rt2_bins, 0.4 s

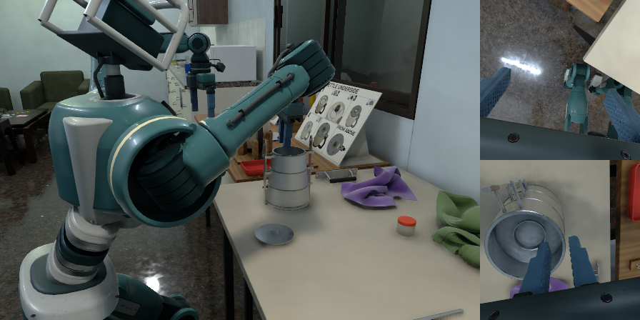R 495 45 173, 3 11 -99, 24 96 12, 22. L 366 312 234, 0 0 -100, 0 -100 0, 110. Base. Camera -135 -745 455, 49 81 -32, 85 -52 -1

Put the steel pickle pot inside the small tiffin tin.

0 150 71 159 123 129 126 177 128 128 128 128 128 128 0 128 128 128
